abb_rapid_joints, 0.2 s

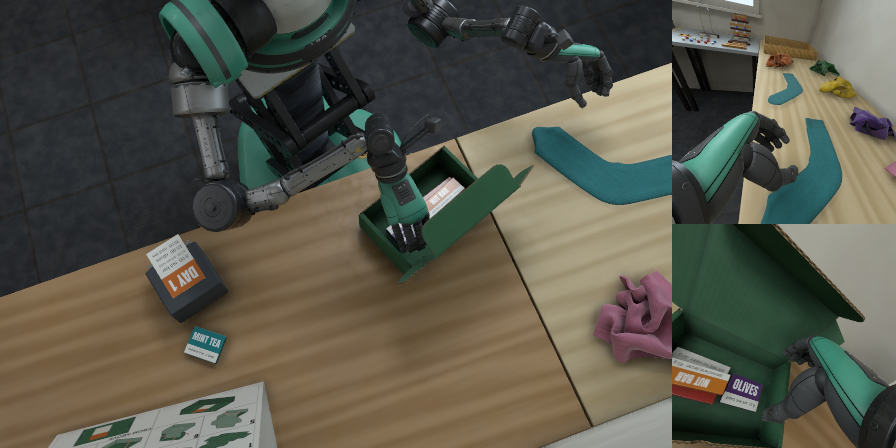R joints 71 31 -59 114 33 -105 67, 521 -75 926, 0 -5 -100, 99 -15 1, 87, tips 15 -4 124, 21 98 126, 4 97 126, -13 98 122, -27 97 106. L joints 23 16 8 126 -13 -92 86, 549 381 951, 70 -10 -71, -13 -99 1, 36, tips 15 -21 124, 21 -72 125, 4 -72 125, -12 -73 121, -27 -75 109. Torso joints 200. Base. Camera 848 -417 2180, -31 17 -94, 60 79 -5
T_ROB_R: MoveAbsJ [71.2,30.7,-58.5,114.5,33.1,-105.4,67.4], vmax, fine, tool0;
T_ROB_R: g_MoveTo 86.5;
T_ROB_R: Set_thumb [15.1,-4.0,124.4];
T_ROB_R: Set_index [20.8,97.7,125.9];
T_ROB_R: Set_middle [4.4,97.3,125.6];
T_ROB_R: Set_ring [-12.6,98.1,121.7];
T_ROB_R: Set_little [-27.4,96.8,106.2];
T_ROB_L: MoveAbsJ [23.4,16.1,8.1,125.6,-13.3,-92.5,86.3], vmax, fine, tool0;
T_ROB_L: g_MoveTo 36.4;
T_ROB_L: Set_thumb [15.4,-21.0,124.0];
T_ROB_L: Set_index [21.1,-72.5,125.4];
T_ROB_L: Set_middle [3.8,-72.4,125.0];
T_ROB_L: Set_ring [-12.1,-72.8,121.2];
T_ROB_L: Set_little [-27.4,-74.7,109.5];
Set_torso [199.8];
Set_base [0.0,0.0,0.0];

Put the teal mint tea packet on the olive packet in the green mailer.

T_ROB_R: MoveAbsJ [69.1,38.9,-54.5,116.7,35.0,-103.8,67.3], vmax, fine, tool0;
T_ROB_R: g_MoveTo 86.1;
T_ROB_R: Set_thumb [15.1,-3.6,124.1];
T_ROB_R: Set_index [20.7,96.9,125.8];
T_ROB_R: Set_middle [4.4,96.7,125.7];
T_ROB_R: Set_ring [-12.6,98.2,121.7];
T_ROB_R: Set_little [-27.8,97.6,106.1];
T_ROB_L: MoveAbsJ [23.5,16.1,8.0,125.6,-13.3,-92.5,86.3], vmax, fine, tool0;
T_ROB_L: g_MoveTo 36.8;
T_ROB_L: Set_thumb [15.5,-21.0,124.5];
T_ROB_L: Set_index [21.1,-72.9,125.4];
T_ROB_L: Set_ring [-12.1,-73.7,121.2];
T_ROB_L: Set_little [-27.7,-74.8,109.5];
